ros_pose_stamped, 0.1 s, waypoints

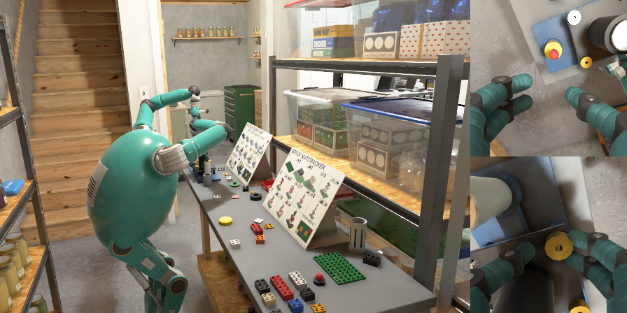R 373 191 74, -1 0 -100, -89 45 0, 30, tips 0 -22 146, 12 26 148, -12 23 147. L 440 347 242, -1 0 -100, -58 -81 0, 31, tips 0 25 145, 12 -23 147, -12 -23 147. Base. Camera -397 -1631 683, 47 84 -27, 87 -49 -3
right_pose: {position: {x: 0.3725, y: 0.1915, z: 0.0741}, orientation: {x: 0.526, y: -0.850, z: 0.000, w: 0.004}}
right_gripper: {position: 0.0297}
right_thumb: {thumb_x: 0.0000, thumb_y: -0.0221, thumb_z: 0.1457}
right_index: {index_x: 0.0115, index_y: 0.0261, index_z: 0.1477}
right_middle: {middle_x: -0.0115, middle_y: 0.0233, middle_z: 0.1472}
left_pose: {position: {x: 0.4401, y: 0.3469, z: 0.2423}, orientation: {x: -0.952, y: 0.307, z: 0.003, w: 0.001}}
left_gripper: {position: 0.0310}
left_thumb: {thumb_x: 0.0000, thumb_y: 0.0248, thumb_z: 0.1454}
left_index: {index_x: 0.0115, index_y: -0.0234, index_z: 0.1467}
left_middle: {middle_x: -0.0115, middle_y: -0.0233, middle_z: 0.1467}
base: {forward: 0.0000, left: 0.0000, turn_left: 0.000}

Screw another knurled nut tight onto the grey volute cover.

right_pose: {position: {x: 0.3605, y: 0.2089, z: 0.0743}, orientation: {x: 0.524, y: -0.851, z: -0.001, w: 0.006}}
right_gripper: {position: 0.0250}
right_thumb: {thumb_x: 0.0000, thumb_y: -0.0214, thumb_z: 0.1455}
right_index: {index_x: 0.0115, index_y: 0.0188, index_z: 0.1458}
right_middle: {middle_x: -0.0115, middle_y: 0.0193, middle_z: 0.1462}
left_pose: {position: {x: 0.4407, y: 0.3474, z: 0.2422}, orientation: {x: -0.954, y: 0.301, z: 0.003, w: 0.001}}
left_thumb: {thumb_x: 0.0000, thumb_y: 0.0245, thumb_z: 0.1453}
left_index: {index_x: 0.0115, index_y: -0.0237, index_z: 0.1468}
left_middle: {middle_x: -0.0115, middle_y: -0.0236, middle_z: 0.1468}
base: {forward: 0.0001, left: 0.0002, turn_left: 0.000}
